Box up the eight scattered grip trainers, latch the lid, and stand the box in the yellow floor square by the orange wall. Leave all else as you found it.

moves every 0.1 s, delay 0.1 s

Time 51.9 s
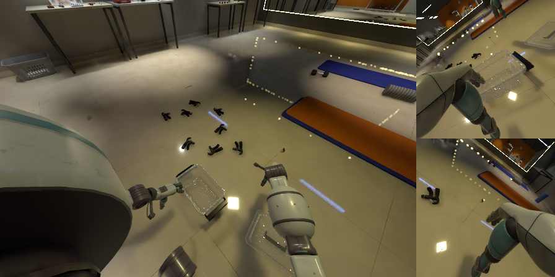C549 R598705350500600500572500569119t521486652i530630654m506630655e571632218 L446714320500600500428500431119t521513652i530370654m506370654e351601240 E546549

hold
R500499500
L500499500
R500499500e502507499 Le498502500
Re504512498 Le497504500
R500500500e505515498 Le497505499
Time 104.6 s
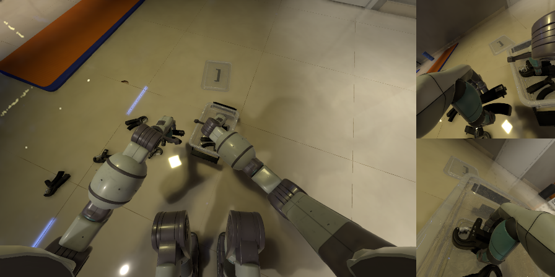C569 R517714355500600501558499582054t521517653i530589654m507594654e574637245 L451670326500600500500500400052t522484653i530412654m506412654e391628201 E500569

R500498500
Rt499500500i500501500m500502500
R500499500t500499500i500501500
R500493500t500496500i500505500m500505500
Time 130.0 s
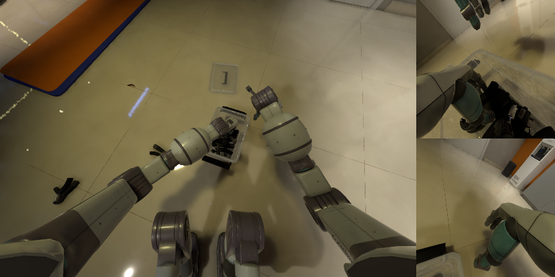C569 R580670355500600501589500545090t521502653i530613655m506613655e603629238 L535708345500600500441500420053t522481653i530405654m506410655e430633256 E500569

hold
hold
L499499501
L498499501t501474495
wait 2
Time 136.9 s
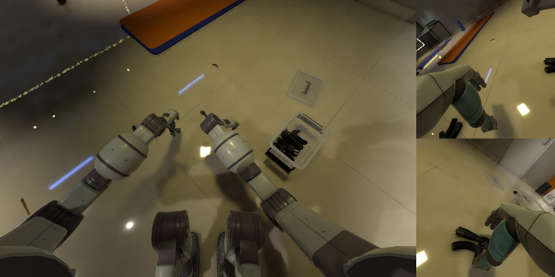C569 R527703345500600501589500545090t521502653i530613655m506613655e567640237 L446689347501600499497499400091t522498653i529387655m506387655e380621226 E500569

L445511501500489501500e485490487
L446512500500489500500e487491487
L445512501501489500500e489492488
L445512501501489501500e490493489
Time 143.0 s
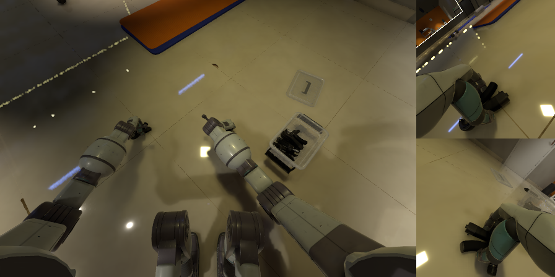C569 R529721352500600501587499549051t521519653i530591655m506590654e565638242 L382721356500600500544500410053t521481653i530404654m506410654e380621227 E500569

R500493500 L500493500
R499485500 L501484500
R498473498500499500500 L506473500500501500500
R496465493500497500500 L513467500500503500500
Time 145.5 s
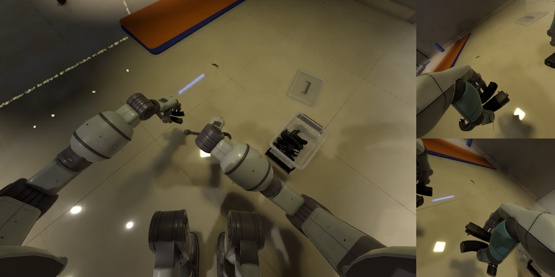C569 R509670325500600501540499592051t521519653i529590655m505590654e589636231 L451670355500600500459500409053t521481653i530404654m506410654e367607242 E500569

B500499499
B503498493
B508496481
R500500500 B514494467
B519491454
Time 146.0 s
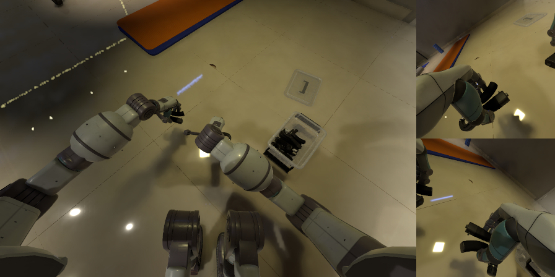C569 R509670325501600501540499592051t521519653i529590655m505590654e589636231 L451670355500600501459501409053t521481653i530405654m506410654e367607242 E500569

B523489443
L501500500499500501500 B526486434
Lt501474496m501510498 B529485428
B530484423
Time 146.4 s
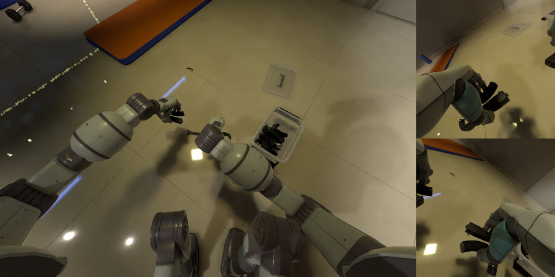C569 R509670325500600501540499592051t521519653i529590655m505590654e589636231 L451670355500600500459500409053t521481653i530405654m506410654e367607243 E500569

B531483421
B531483422
B529484426
B527486432
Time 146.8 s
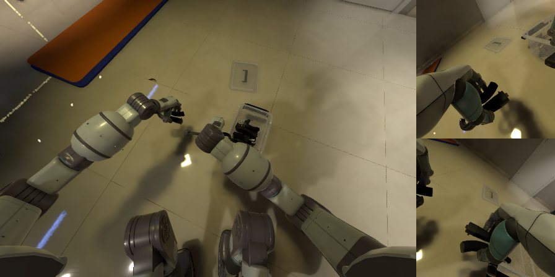C569 R509670325500600501540499592051t521519653i529590655m505590654e589636231 L451670355500600499459499409053t521481653i530405654m506410655e367607243 E500569

B523488441
B520491451
B515493463
B509496476
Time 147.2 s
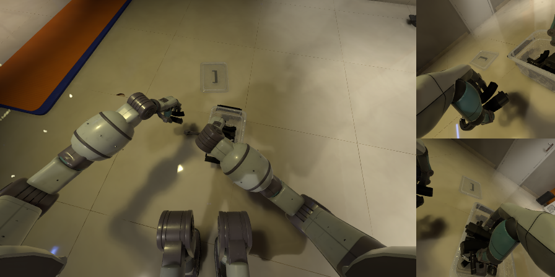C569 R508670325500600500540500592051t521519653i529590655m505590654e589636231 L451671354499600499459499409053t521481653i530405654m506410655e367607243 E500569

B504498490
hold
hold
L500499500
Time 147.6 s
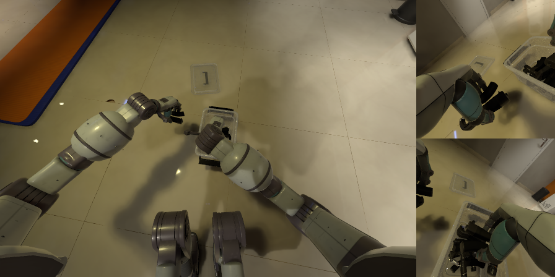C569 R509670325500600501540499592051t521519653i529590655m505590654e589636231 L451670355499600499459499409053t521481653i530405654m506410655e368607243 E500569

hold
hold
hold
R501505501 Lt503474495m500511497
R503512502
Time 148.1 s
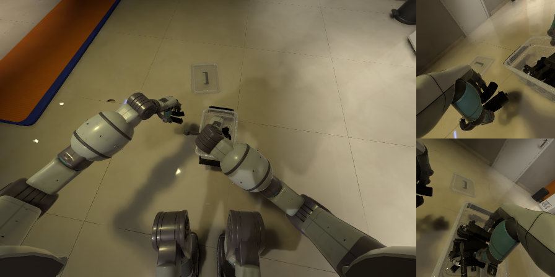C569 R509670325500600501540499592051t521519653i529590655m505590654e589636231 L451670355500600500459499409053t521481653i530405654m506410655e367607243 E500569

R505520504
R505526505
R504534503e504499496
R502539501e503500495
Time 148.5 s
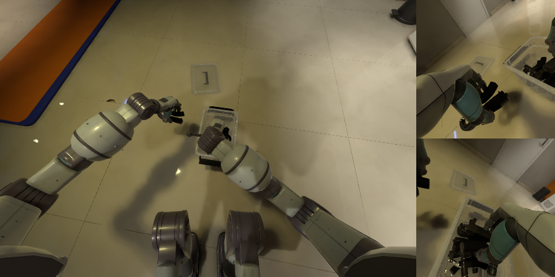C569 R510680327500600500540499592051t521519653i529590655m505590654e589636229 L451670355500600500459499409053t521481653i530405654m506410655e367607243 E500569

R501539501e500501495
R500535500e497502495
R500528500e498501496
R500523500
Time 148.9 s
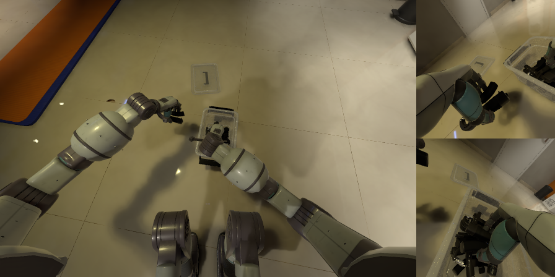C569 R511695327501600500540499592051t521519653i529590655m505590654e589636228 L451670355500600499459499409053t521481653i530405654m506410655e367607243 E500569

R500517500t500526495
R500513500
R500506500
hold
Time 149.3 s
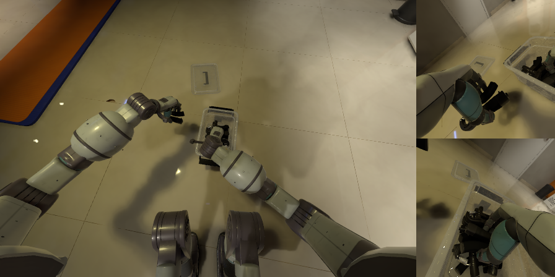C569 R511702327500600501540499592051t520519653i529590655m505590654e588637227 L451670355500600500459499409053t521481653i530405654m506410655e367607243 E500569

hold
R500500500t500520497i500488498m501493499
R500498500t500507499i500496499m500498499
Rt500499500i500501500m500501500
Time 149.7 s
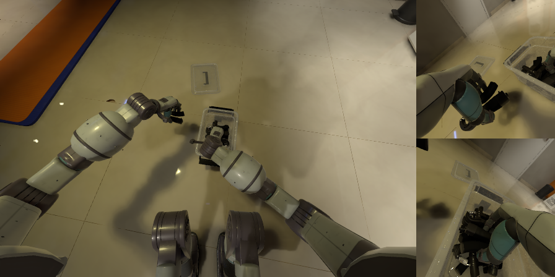C569 R511702327501600501540499592051t520518653i529590655m506590654e588637227 L451670355500600500459499409053t521481653i530405654m506410655e367607243 E500569

hold
Ri500501500
R500498500t500499500m500501500
R500492500t500498500i500503500m500503500
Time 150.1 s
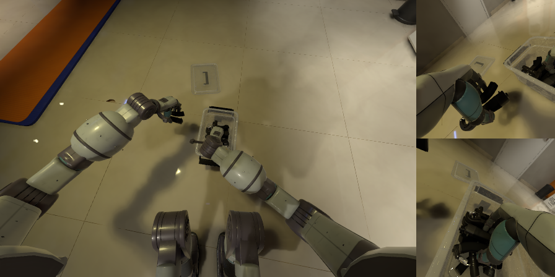C569 R511702327500600501540499592054t520517653i529592655m505591654e588637227 L451670355500600500459499409053t521481653i530405654m506410655e367607243 E500569

R500484500t501495500i500508500m500509500 L501499500
R500474500t501493500i500511500m500511500e506498504 L507499500
R500465499t501492500i500512500m500512500e507497506 L515499499
R501455499t500491500i500512500m500511500e506497506 L526500498
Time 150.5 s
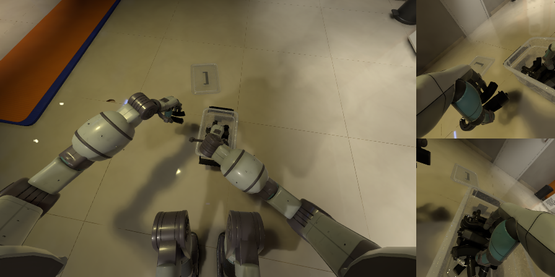C569 R511693327500600501540499592069t521511653i529601655m505601654e589636227 L453670355500600500459500409053t521481653i530405654m506410655e368607243 E500569

R503450497500499500500t500491500i500510500m500510500e506497505 L535499498
R512453490500496500500t500495500e519494500 L545499497
R524462481499493499500e535488492 L551499496
R536478472499489499500e552480482 L555499496
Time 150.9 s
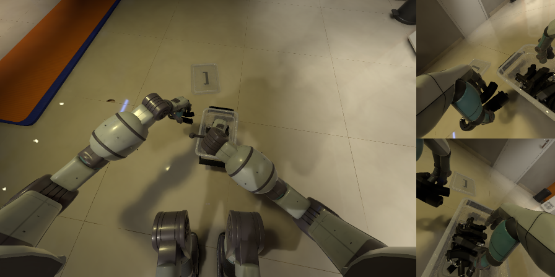C569 R514674324500600502537498593090t521502653i529612655m505612654e594635228 L468670353500600499459499409053t521481653i530405654m506410655e377613246 E500569

R542491467499487500500e563472474 L556498497
R544499465499486500500e568464471 L557499497501500500500
R544501465500487500500e566458472 L557499497
R541501467500488500500 L556500496
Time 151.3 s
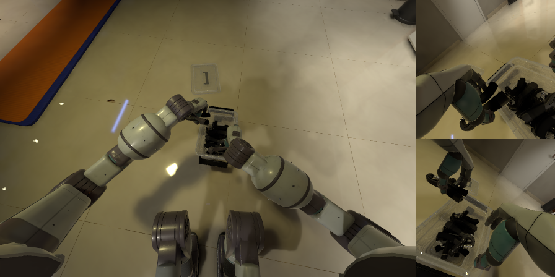C569 R531670311501600501519499598090t521502653i529613655m505613654e617624219 L492670352500600500459500409053t522481653i530405654m506410655e393622251 E500569

R537501471499489500500 L556501497
R531500476499491500500 L554506497
R525501480499492501500 L549514497e540511506
R518501485499494501500 L534531497e528508500
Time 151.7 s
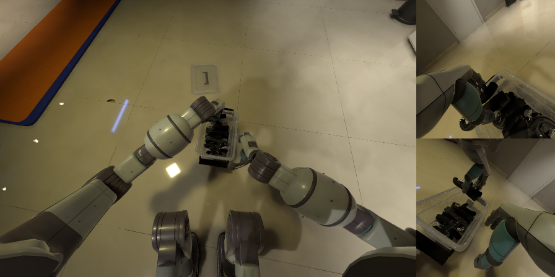C569 R545670299501600501505499600090t521502653i529613655m505613654e639607210 L514672351500600500459500409053t522481653i530405654m506410655e412629256 E500569

R513500490500496500500 L518544499501500500500e517507494
R507500494 L506548499e510506490
L501543500e506505491
L500536500e505504493
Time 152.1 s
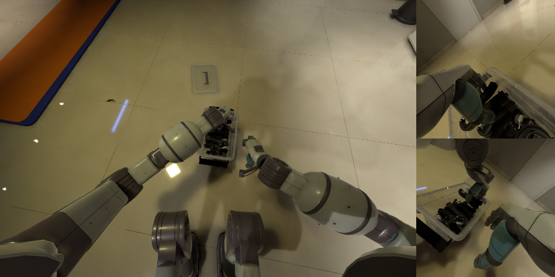C569 R550670295501600501499499600090t521502653i529613655m505613654e647598207 L522689351500600500459500409053t522481653i530405654m506410655e421632255 E500569

L499531499e504503494
L499522499
L498515500
L499507500
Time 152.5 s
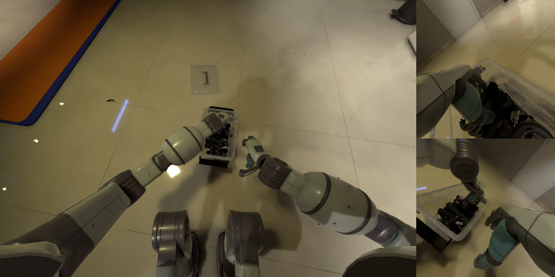C569 R550670296501600501500499600090t521502653i529613655m505613654e647598207 L522701351500600500459500409053t522481653i530405654m506410655e423633253 E500569

hold
hold
L500500500
hold
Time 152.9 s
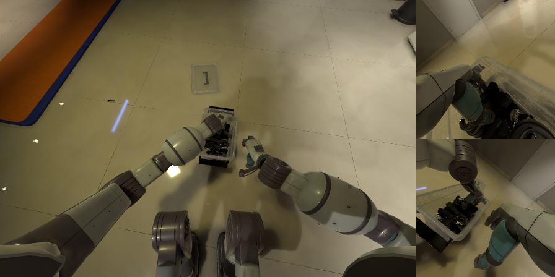C569 R550670296501600501500499600090t521502653i529613655m505613654e647598207 L522702351500600500459500409053t522481653i530405654m506410655e424634252 E500569

hold
hold
L499500500
hold
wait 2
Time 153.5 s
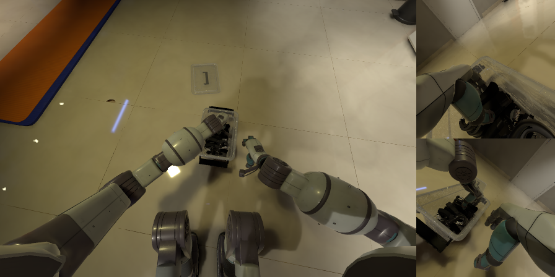C569 R550670296501600501500499600090t521502653i529613655m505613654e647598207 L521702351500600500459500409053t522481653i530405654m506410655e424634252 E500569

Lt501487498i499508499m500505498
L500499500t499500500i500501500m500501500
Lt500501500i500499500m500499500
hold
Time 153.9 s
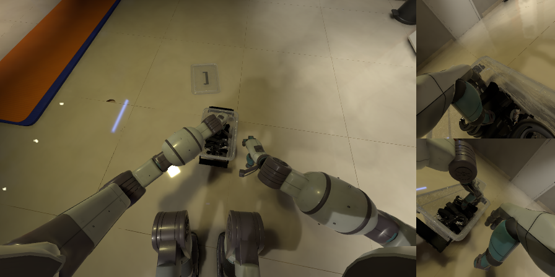C569 R550670296501600501500499600090t521502653i529613655m505613654e647598207 L521702351500600500459500409055t521482653i530404654m506410655e424634252 E500569

Li500499500m500499500
L500498500t501500500i500499500m500499500
L500493500t500504500i500495500m500495500
L500486500t500507500i500491500m500488499
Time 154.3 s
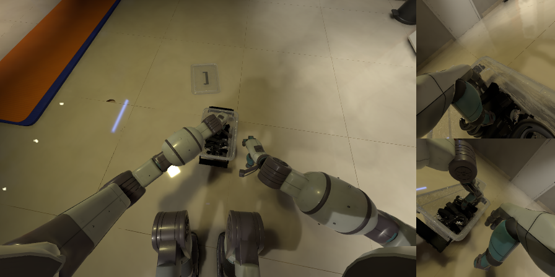C569 R550670296501600501500499600090t521502653i529613655m505613654e647598207 L521702351500600500459500409058t521484653i530403654m506408655e423634252 E500569

L500476500t500509500i500489500m500486499
L500468500t500509500i500489500m500486499
L500461500t500509500i500490500m500489500e491495508
L499458500t500505500i500494500
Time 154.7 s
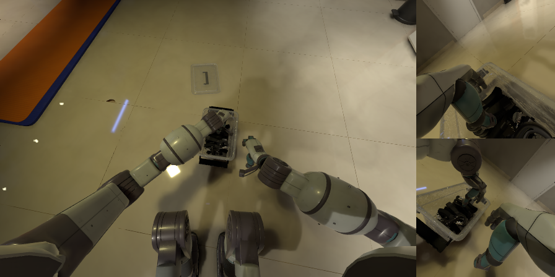C569 R550670296501600501500499600090t521502653i529613655m505613654e647598207 L521693351500600501459501409079t521492653i530391655m506394654e422633253 E500569

L500460500i500498500
L501465500i500501500
L500472500
L499478500
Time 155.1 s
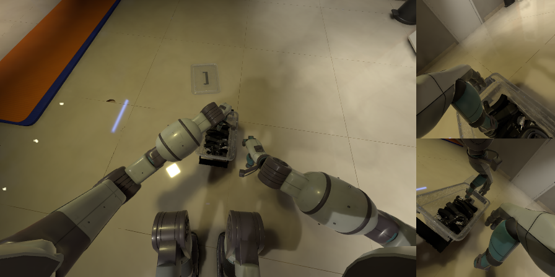C569 R550670296501600501500499600090t521502653i529613655m505613654e647598207 L521676350500600501459501409091t521497653i530386655m506387655e419631256 E500569

L500488500
hold
hold
hold
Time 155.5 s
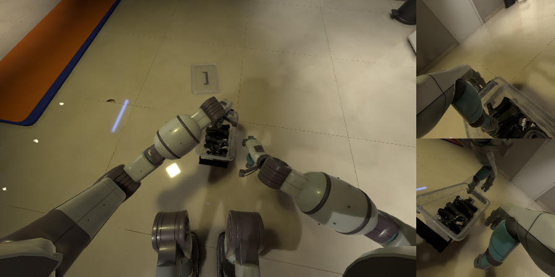C569 R550670296501600501500499600090t521502653i529613655m505613654e647598207 L521670351500600500459500409090t521497653i530386655m506387655e419631257 E500569

hold
B500501500
B502503499
B503504498
R499501500 B505506497
B507508496
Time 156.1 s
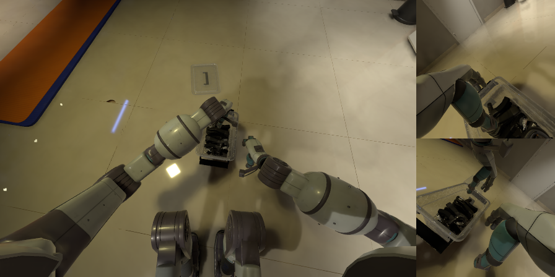C569 R550670296501600501500499600090t521502653i529613655m505613654e647598207 L521670351500600500459500409090t521497653i530386655m506387655e419631257 E500569

R500500500 B508510495
B509512495
B511513494
B512515493
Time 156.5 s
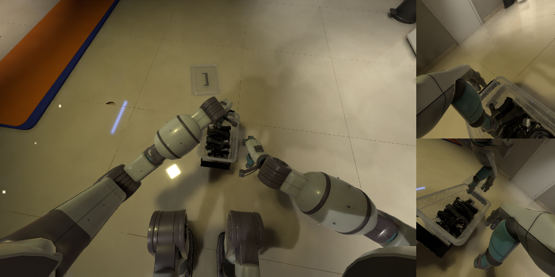C569 R549670296501600501500499600090t521502653i529613655m505613654e647598207 L521670351500600500459500409090t521497653i530386655m506387655e419631257 E500569

B514517492
B515519491
B516520490
B517522490
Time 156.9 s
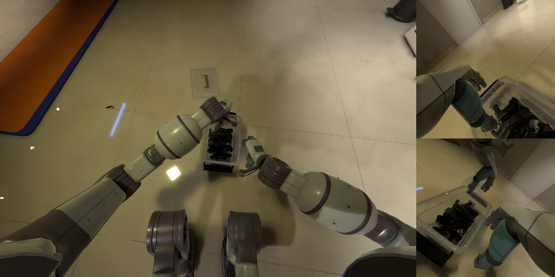C569 R550670296501600501500499600090t521502653i529613655m505613654e647598207 L521670351500600500459500409090t521497653i530386655m506387655e419631257 E500569

B519523489
B520525488
B521526487
B523528487
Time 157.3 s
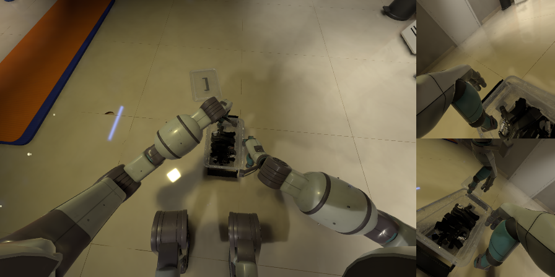C569 R550670296501600501500499600090t521502653i529613655m505613654e647598207 L521670351500600500459500409090t521497653i530386655m506387655e419631257 E500569

B524529487
B525530486
B525531485
B527533484
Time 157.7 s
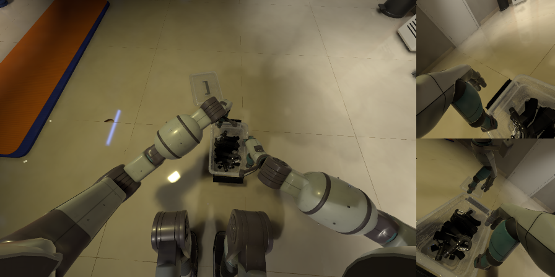C569 R550670296501600501500499600090t521502653i529613655m505613654e647598207 L521670351500600500459500409090t521497653i530386655m506387655e419631257 E500569

B528534484
B529535483
B529536483
B530537482
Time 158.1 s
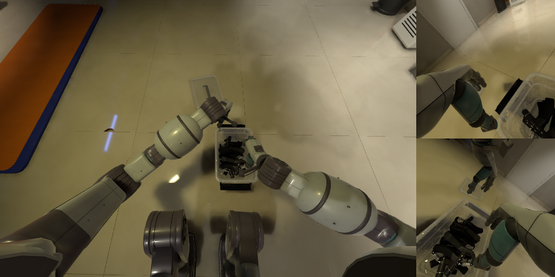C569 R550670296501600501500499600090t521502653i529613655m505613654e647598207 L521670351500600500459500409090t521497653i530386655m506387655e419631257 E500569

B531538482
B532539482
B532539482
B532540481
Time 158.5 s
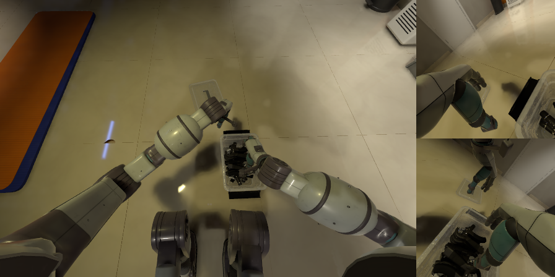C569 R549670296501600501500499600090t521502653i529613655m505613654e647598207 L521670351500600500459500409090t521497653i530386655m506387655e419631257 E500569

B533540480
B534541480
B534541481
B534542480
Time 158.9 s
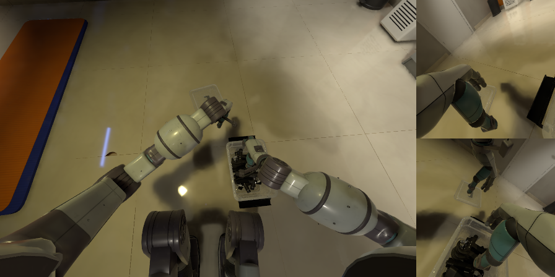C569 R550670296501600501500499600090t521502653i529613655m505613654e647598207 L521670351500600500459500409090t521497653i530386655m506387655e419631257 E500569

B535542480
B535542480
B535542480
B535542480
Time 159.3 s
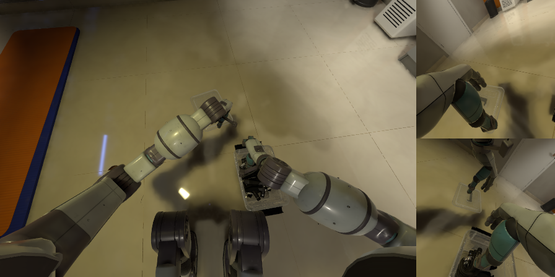C569 R550670295501600501500499600090t521502653i529613655m505613654e647598207 L521670351500600500459500409090t521497653i530386655m506387655e419631257 E500569

B535543480
B534543480
B534542480
B534541480
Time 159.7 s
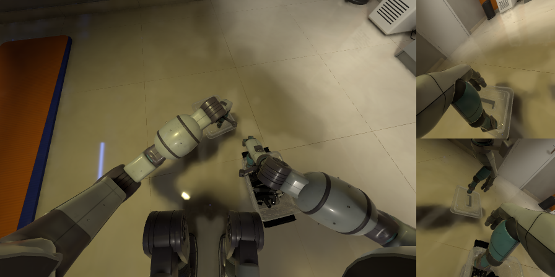C569 R550670295501600501500499600090t521502653i529613655m505613654e647598207 L521670350500600500459500409090t521497653i530386655m506387655e419631257 E500569

B534541480
B534541480
B533540481
B533540481
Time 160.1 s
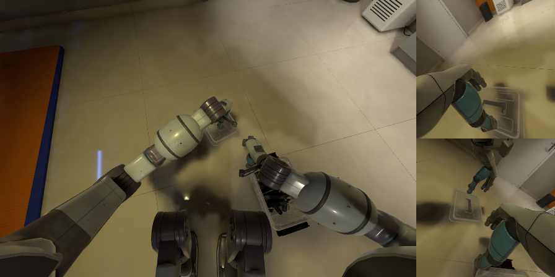C569 R550670296501600501500499600090t521502653i529613655m505613654e647598207 L521670351500600500459500409090t521497653i530386655m506387655e419631257 E500569

B532539482
B531538482
B530537482
B530537482
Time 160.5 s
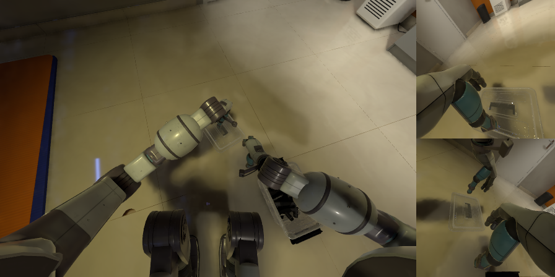C569 R550670295501600501500499600090t521502653i529613655m505613654e647598207 L521670350500600500459500409090t521497653i530386655m506387655e419631257 E500569

B530536483
B529535484
B527534484
B526532484
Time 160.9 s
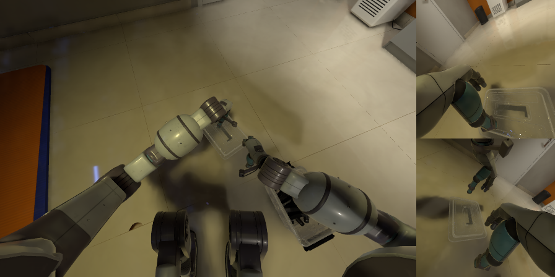C569 R550670295501600501500499600090t521502653i529613655m505613654e647598207 L521670350500600500459500409090t521497653i530386655m506387655e419631257 E500569

B525531485
B525530486
B524529487
B522527487
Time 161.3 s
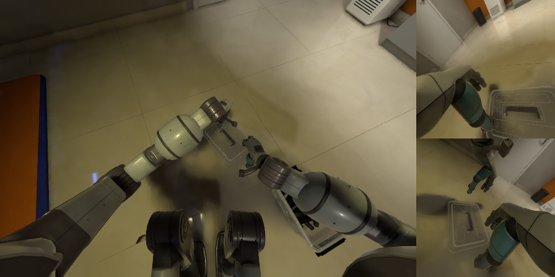C569 R550670296501600501500499600090t521502653i529613655m505613654e647598207 L521670351500600500459500409090t521497653i530386655m506387655e419631257 E500569

B521526488
B519524488
B518523489
B517521490
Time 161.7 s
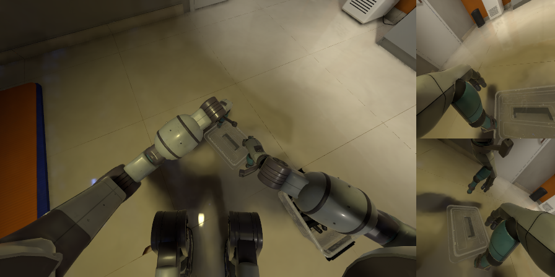C569 R550670295501600501500499600090t521502653i529613655m505613654e647598207 L521670351500600500459500409090t521497653i530386655m506387655e419631257 E500569

B516520491
B515518491
B513516492
B512515493
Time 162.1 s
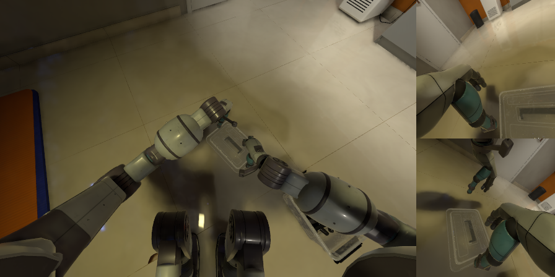C569 R550670295501600501500499600090t521502653i529613655m505613654e647598207 L521670351500600500459500409090t521497653i530386655m506387655e419631257 E500569

B510513494
B509511495
B508509496
B506508497
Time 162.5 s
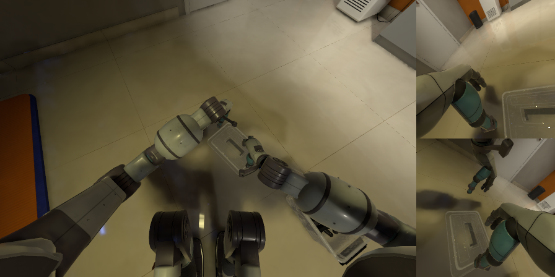C569 R550670296501600501500499600090t521502653i529613655m505613654e647598207 L521670351500600500459500409090t521497653i530386655m506387655e419631257 E500569

B504506497
B503504498
hold
B501501499
